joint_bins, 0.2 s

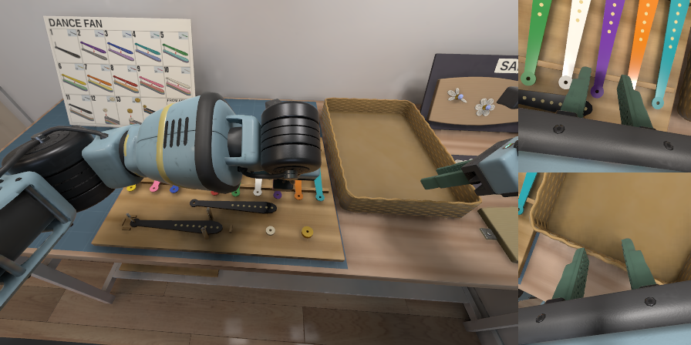R joints 7 115 20 125 -81 41 12, 489 -310 121, 42 29 -86, 56 -83 -1, 39. L joints 110 10 -79 106 -129 102 87, 514 -23 79, 49 -1 -87, -1 -100 1, 32. Torso joints 335. Base. Camera 215 5 432, 65 4 -76, 6 -100 0

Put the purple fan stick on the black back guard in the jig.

127 128 128 128 127 127 128 92 125 130 116 128 123 118 133 65 129 128 128 128
